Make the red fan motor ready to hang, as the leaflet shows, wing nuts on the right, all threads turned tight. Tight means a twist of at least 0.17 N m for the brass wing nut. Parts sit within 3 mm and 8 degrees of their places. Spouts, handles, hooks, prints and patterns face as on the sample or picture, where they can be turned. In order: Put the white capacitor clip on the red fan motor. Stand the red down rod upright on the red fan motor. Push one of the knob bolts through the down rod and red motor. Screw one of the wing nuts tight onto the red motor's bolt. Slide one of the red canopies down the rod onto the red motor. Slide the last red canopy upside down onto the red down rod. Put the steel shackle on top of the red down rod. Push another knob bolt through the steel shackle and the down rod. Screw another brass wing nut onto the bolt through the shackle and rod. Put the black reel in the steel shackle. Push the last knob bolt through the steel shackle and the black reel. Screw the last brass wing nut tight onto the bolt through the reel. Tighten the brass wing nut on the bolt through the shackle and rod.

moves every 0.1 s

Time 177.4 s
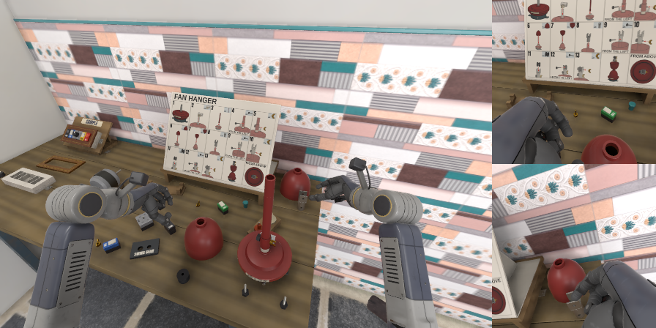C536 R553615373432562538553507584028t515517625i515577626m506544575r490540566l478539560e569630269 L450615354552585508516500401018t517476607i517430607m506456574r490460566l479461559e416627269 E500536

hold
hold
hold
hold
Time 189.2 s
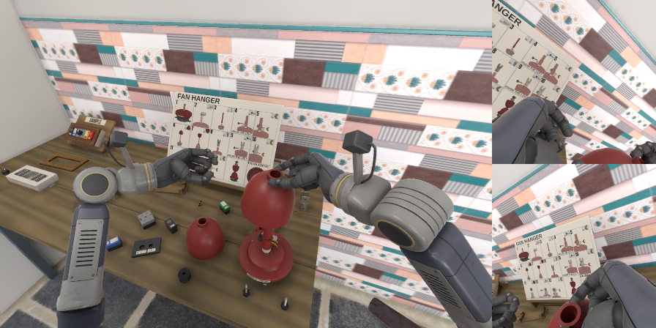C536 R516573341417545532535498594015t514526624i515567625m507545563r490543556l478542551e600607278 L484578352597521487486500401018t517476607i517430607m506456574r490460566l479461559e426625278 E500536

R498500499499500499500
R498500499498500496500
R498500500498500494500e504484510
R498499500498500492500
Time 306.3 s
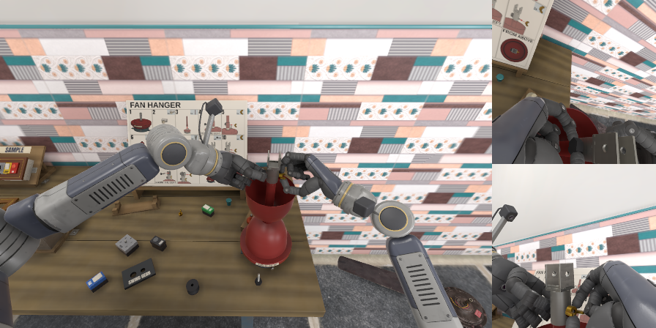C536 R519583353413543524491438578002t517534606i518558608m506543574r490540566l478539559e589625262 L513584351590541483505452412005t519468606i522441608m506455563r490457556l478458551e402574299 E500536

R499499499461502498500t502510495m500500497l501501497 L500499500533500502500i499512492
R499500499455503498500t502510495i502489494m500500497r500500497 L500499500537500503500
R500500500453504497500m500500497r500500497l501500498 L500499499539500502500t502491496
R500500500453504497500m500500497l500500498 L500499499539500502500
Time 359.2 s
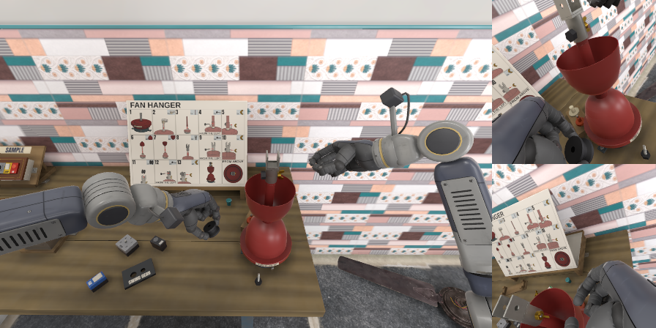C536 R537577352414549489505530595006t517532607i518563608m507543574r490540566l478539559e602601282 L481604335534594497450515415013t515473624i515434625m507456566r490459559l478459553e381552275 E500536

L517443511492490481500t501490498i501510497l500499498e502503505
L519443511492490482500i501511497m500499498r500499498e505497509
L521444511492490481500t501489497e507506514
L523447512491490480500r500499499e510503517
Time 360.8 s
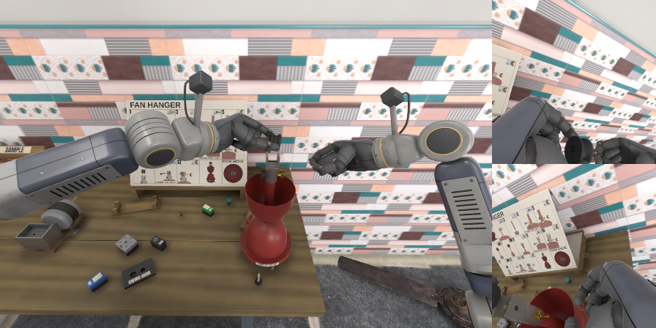C536 R537577352414549489505530595006t517532607i518563608m507543574r490540566l478539559e602600282 L514559352591541500499502400013t515473624i515434625m507456565r490458558l478459552e396552295 E500536

L500502499500500501500
L500506498
L500507498500500501500
L500506498
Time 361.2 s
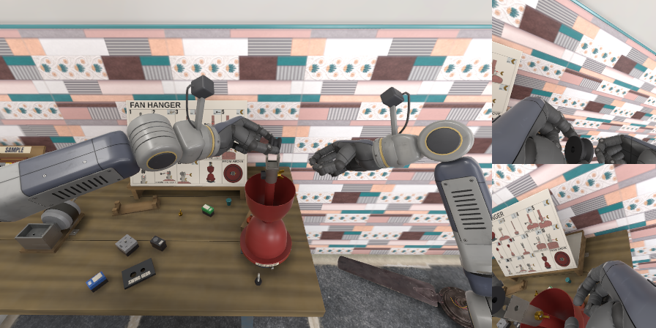C536 R537577352414549489505530595006t517532607i518563608m507543574r490540566l478539559e602600282 L514561352591542500500501400013t515473624i515434625m507456566r490458559l479459554e396553295 E500536

L500504498
L500502498
L501501499
hold
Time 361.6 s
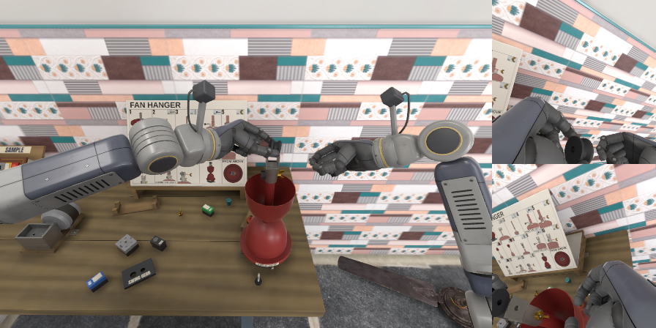C536 R537577352414549489505530595006t517532607i518563608m507543574r490540566l478539559e602600282 L515562352591542500499501400013t515473624i515434625m507456566r490458559l479459554e397554295 E500536

L501500499500500498500
L500501499500500495500
L499502498500500492500
L497503499500500490500
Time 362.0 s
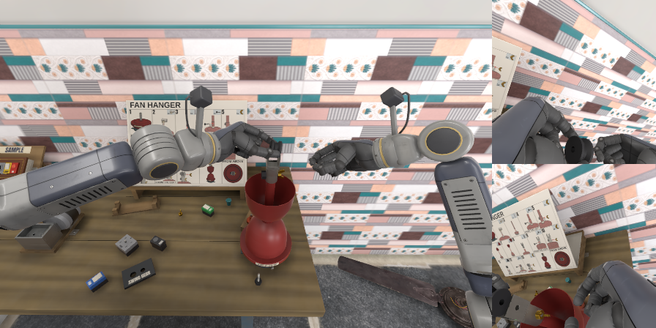C536 R537577352414549489505530595006t517532607i518563608m507543574r490540566l478539559e602600282 L515563352593538500499501400013t515473624i515434625m507456566r490458559l479459554e396559295 E500536

L497503499500500490500
L497504498500500491500e496522496
L498503498500500494500e498515497
L499501499500500497500
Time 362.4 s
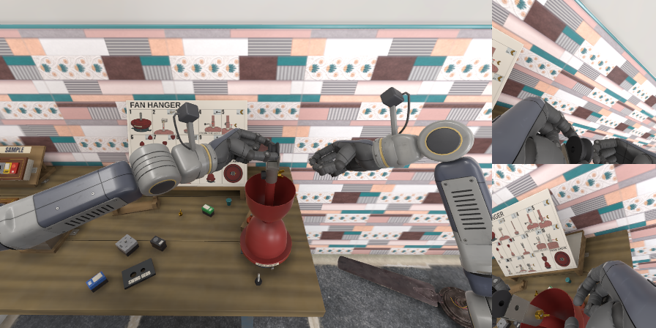C536 R537577352414549489505530595006t517532607i518563608m507543574r490540566l478539559e602601281 L514565352597524500500501400013t515473624i515434625m507456566r490458559l479459554e394569294 E500536

hold
hold
hold
L500501499
L500504499
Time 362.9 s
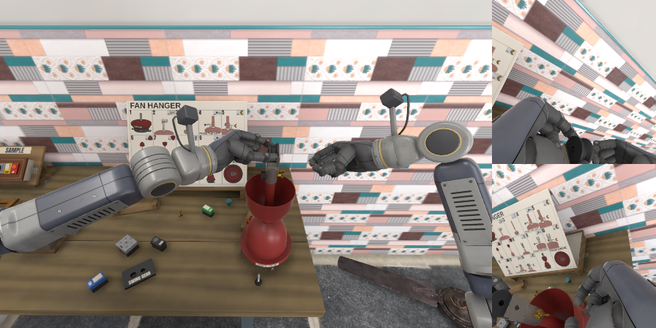C536 R537577352414549489505530595006t517532607i518563608m507543574r490540566l478539559e602601281 L514565352597523500500501400013t515473624i515434625m507456566r490458559l479459554e395571294 E500536

L500507498500501501500
L500509498
L499509499
L500508499
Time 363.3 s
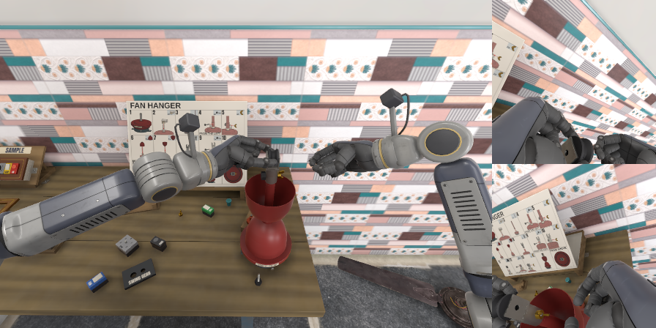C536 R537577352414549489505530595006t517532607i518563608m507543574r490540566l478539559e602601281 L514569352597524499499501400013t515473624i515434625m507456566r490458559l479459554e394573293 E500536

L500506499
L500504499
hold
hold
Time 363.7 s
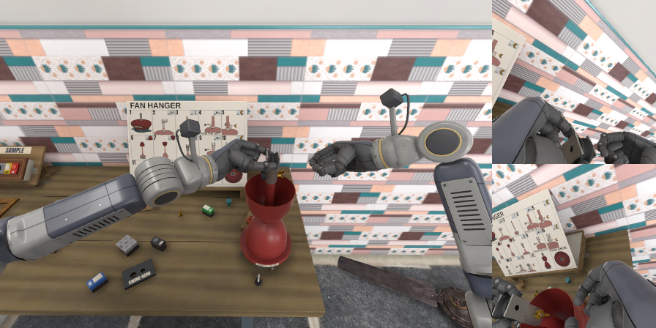C536 R537577352414549489505530595006t517532607i518563608m507543574r490540566l478539559e602601281 L514571352597524499499501400013t515473624i515434625m507456566r490458559l479459554e395575293 E500536

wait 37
Lt500497499i500504499
Lt500499500i500501500
Lt500501500i500499500
Lt500502500i500498500
Lt500503500i500496500
Lt500504500i500495500
Lt500506500i500494500m500501504r500501503l500501502
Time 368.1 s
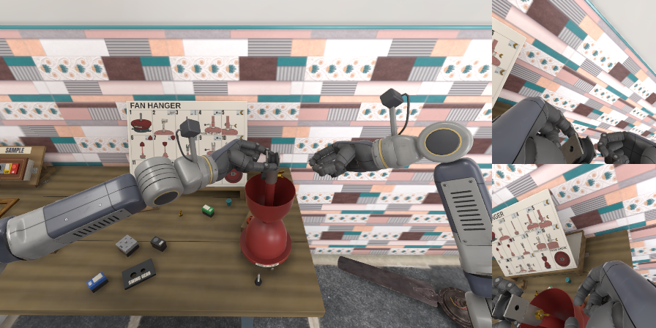C536 R537577352414549489505530595006t517532607i518563608m507543574r490540566l478539559e602601281 L514571352597524499499501400018t515476624i515430625m507456566r490458559l479459554e395574293 E500536

Lm500501505r500501505l500502503
Li500497500m500500506
Lm499500504r500501503l501501503
Lr500500502l500500502
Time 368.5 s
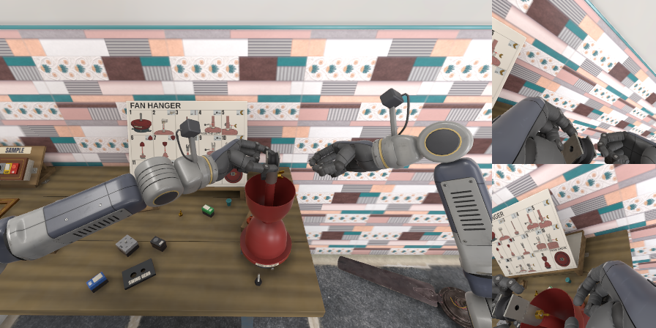C536 R537577352414549489505530595006t517532607i518563608m507543574r490540566l478539559e602601281 L514571352597524499499501400025t515481624i515425625m506457573r490460564l479461558e395574293 E500536

Lm500500502
Lm500500501r500500501l500500501
L498498498
L497497498l501500501
L495495499r500500501
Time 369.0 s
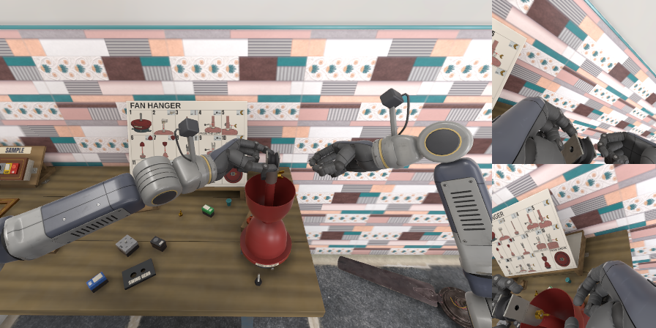C536 R537577352414549489505530595006t517532607i518563608m507543574r490540566l478539559e602601281 L514571352597524499499501400025t515481624i515425625m506457574r490460565l479461559e394574293 E500536

L493492499
L488487499e492475494
Re500501502 L483481499e488465488
L479476498e486460483
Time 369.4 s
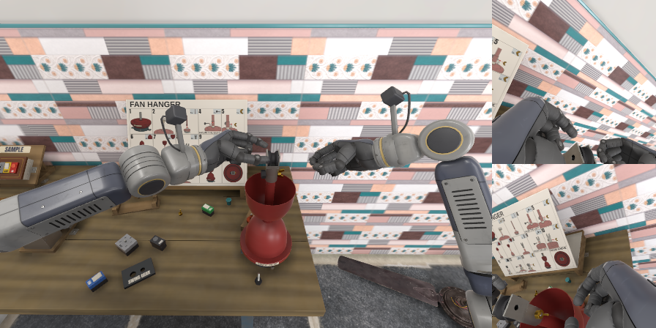C536 R537576352414549489505530595006t517532607i518563608m507543574r490540566l478539559e602600282 L509565352597524499499501400025t515481624i515425625m506457574r490459566l479461559e390563289 E500536

L477475498e488468482
L480479498e491487486
L486485499
L494492499
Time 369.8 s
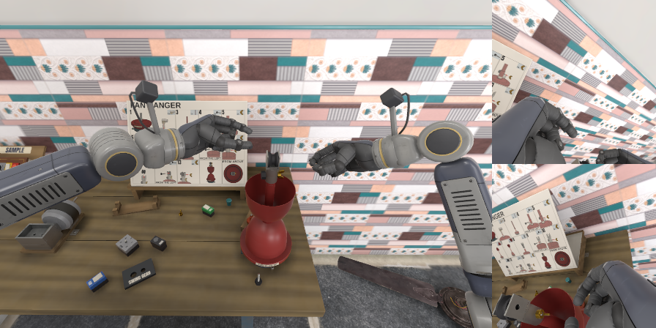C536 R537577352414549489505530595006t517532607i518563608m507543574r490540566l478539559e602601282 L500556352597524499499501400025t515481624i515425625m506457574r490459566l479461559e386556283 E500536

hold
hold
hold
hold
R505502497500502499500t500498500i500502500 L493500499500499503500
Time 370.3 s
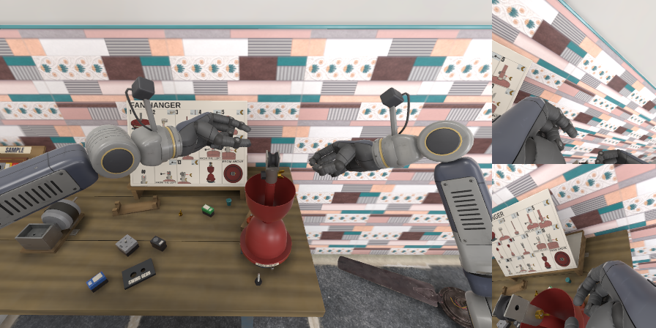C536 R537577352414549489505530595006t517532607i518563608m507543574r490540566l478539559e602601282 L500555352597524499499501400025t515481624i515425625m506457574r490459566l479461559e385556283 E500536

R513507495500504498500 L485500500499498506500
R524513492499508496500 L474500500499497512500
R534517490499511494500 L463501500499497517500e491489482
R543522488499513493500 L454501500498496521500e491493482
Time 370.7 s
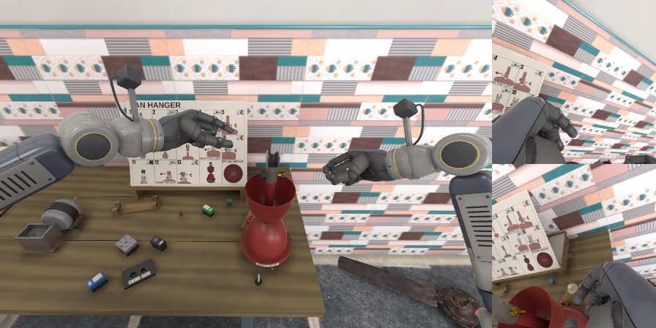C536 R547583350416554498518530594009t517530607i518565608m507543574r490540566l478539559e605604274 L488556353592540502503500400025t515481624i515425625m506457574r490459566l479461559e382553276 E500536

R548526486498515492500 L449502501498495524500e494498487
R550527486498516492500 L446503503497494525500e496501492
R550527487498516492500 L447502503497494525500e498497495
R549527487498516491500 L452502502498495523500e499497497
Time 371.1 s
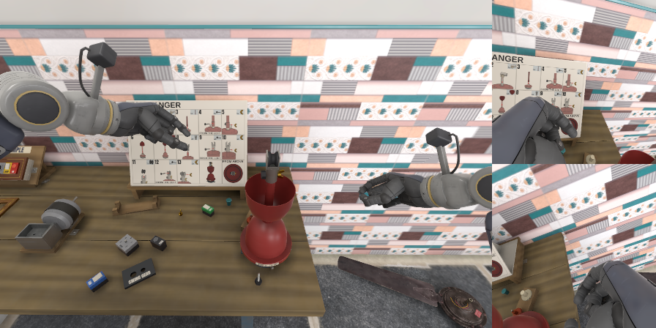C536 R567593345423562514540530587009t517530607i518565608m507543574r490540566l478539559e607611259 L467558354574567507511498401025t515481624i515425625m506457574r490459566l479461559e380552272 E500536

R549527486498516491500 L460502502498496519500e500501501
R549527486498516491500 L471502501499497514500e502506506
R548527487498516492500 L482501501499498509500e502502505
R543524489498514493500 L492501500e501497501
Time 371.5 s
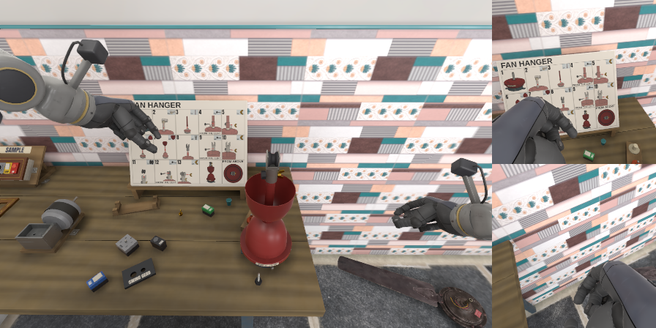C536 R592608340439573531566525571009t517530607i518565608m507543574r490540566l478539559e604617247 L450560355553584509516500401025t515481624i515425625m506457574r490459566l479461559e380553272 E500536

R537520490498512493500 Le500497499
R526515492498509495500 L500499499
R516509495499506497500
R508503498
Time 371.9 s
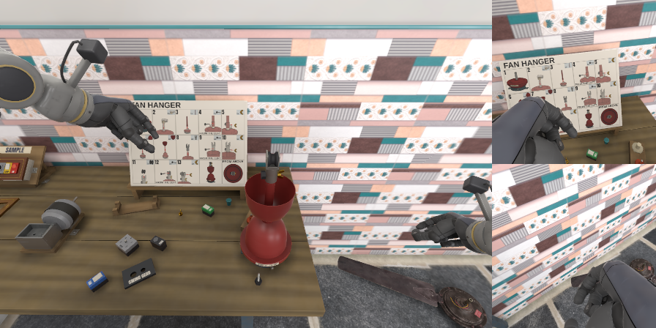C536 R605615337449578537577521560009t517530607i518565608m507543574r490540566l478539559e601620242 L449560356553585508517500401025t515481624i515425625m506457574r490459566l479461559e380552272 E500536

hold
hold
hold
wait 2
Le502512508
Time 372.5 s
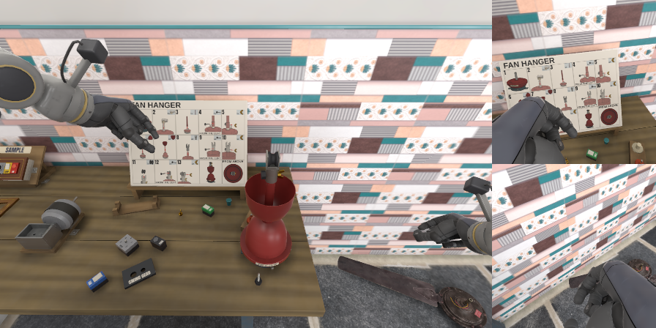C536 R605615337450578537577521560009t517530607i518565608m507543574r490540566l478539559e601620242 L449560356553585509517500401025t515481624i515425625m506457574r490459566l479461559e380552272 E500536

R500500499 Le504522514
L500500499500500501500e506523516
L500500499e505518512
Le504509508
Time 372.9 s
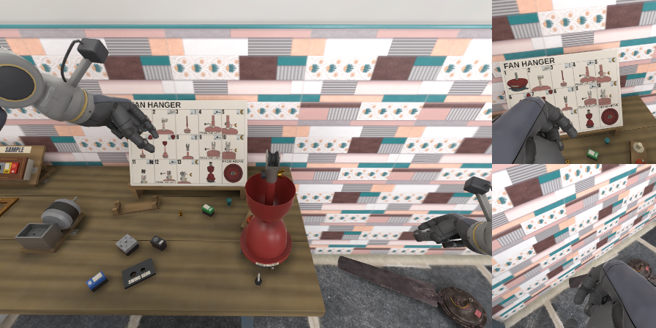C536 R605615337450578537577521560009t517530607i518565608m507543574r490540566l478539559e602620241 L449560356552585509517500401025t515481624i515425625m506457574r490459566l479461559e382561277 E500536

hold
hold
hold
hold
B500502500
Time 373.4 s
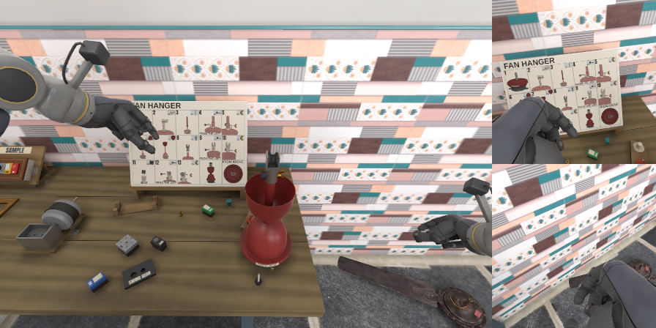C536 R605615337450578537577521560009t517530607i518565608m507543574r490540566l478539559e601621241 L450560356552585509517500401025t515481624i515425625m506457574r490459566l479461559e382562278 E500536

B499510500
B499522500
B498535499
B498545499
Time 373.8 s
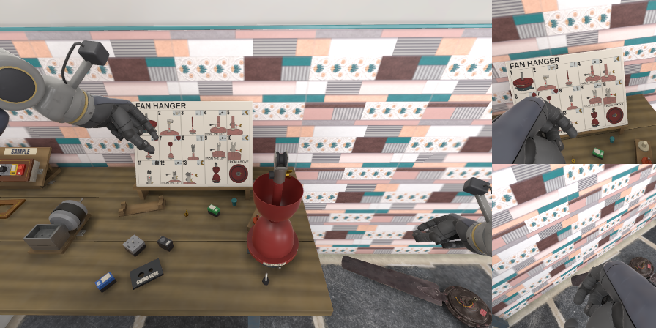C536 R604616337449578537577521560009t517530607i518565608m507543574r490540566l478539559e599620241 L449560356551585509517500401025t515481624i515425625m506457574r490459566l479461559e380562278 E500536

B497553499
B497558499
B497562499
B497562499
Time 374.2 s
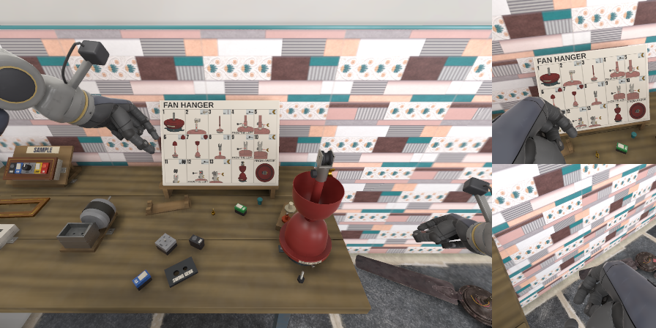C536 R605615337450578537577521560009t517530607i518565608m507543574r490540566l478539559e597620241 L449560356552585509517500401025t515481624i515425625m506457574r490459566l479461559e378562278 E500536

B496561499
B497556499
B497550500
B498541500
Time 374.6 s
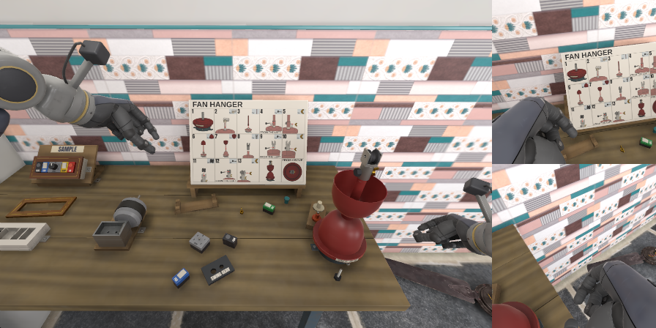C536 R606615337450578537577521560009t517530607i518565608m507543574r490540566l478539559e600621241 L450560356552585509517500401025t515481624i515425625m506457574r490459566l479461559e380562278 E500536

B498531500
B499519499
B500508500
hold
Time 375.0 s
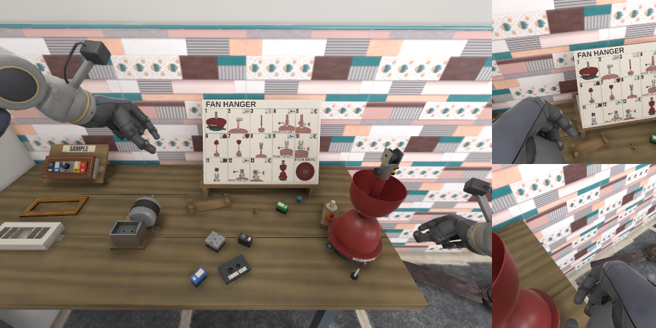C536 R606615337450578537577521560009t517530607i518565608m507543574r490540566l478539559e602621241 L450561356552585509517500401025t515481624i515425625m506457574r490459566l479461559e383562278 E500536

hold
hold
hold
hold
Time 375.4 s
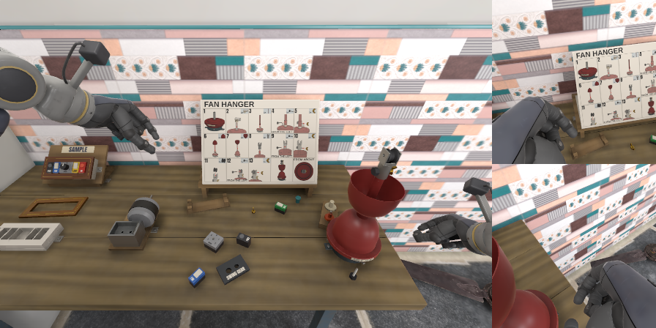C536 R605616337450578537577521560009t517530607i518565608m507543574r490540566l478539559e601620241 L449560356552585509517500401025t515481624i515425625m506457574r490459566l479461559e382562278 E500536

hold
hold
hold
R495503497500502499500
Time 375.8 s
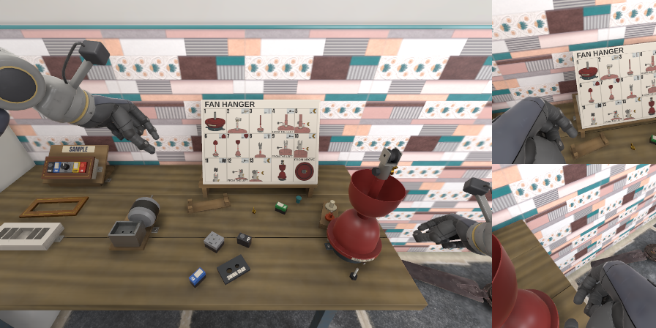C536 R605615337450578537577521560009t517530607i518565608m507543574r490540566l478539559e601620241 L449560356552585509517500401025t515481624i515425625m506457574r490459566l479461559e382562278 E500536

R488508494499506497500
R479515489498510494500
R471521486498514492500
R465525484498517491500
